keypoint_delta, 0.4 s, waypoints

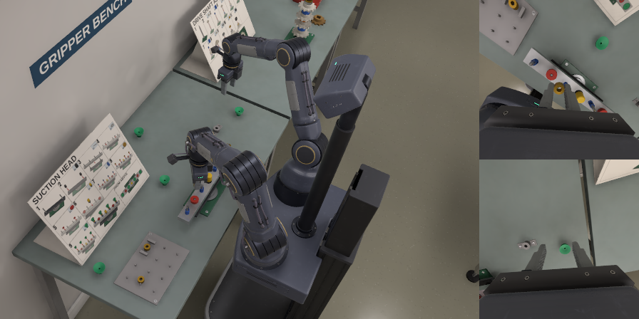R 121 1438 1533, 1 100 0, 57 -1 82, 52. L 19 1404 1020, 0 100 0, -16 0 99, 20. Base. Camera 1571, 9 77 63, 99 -12 0

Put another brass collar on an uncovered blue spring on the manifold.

R500500500 L544505585503501492499501511 B500500500
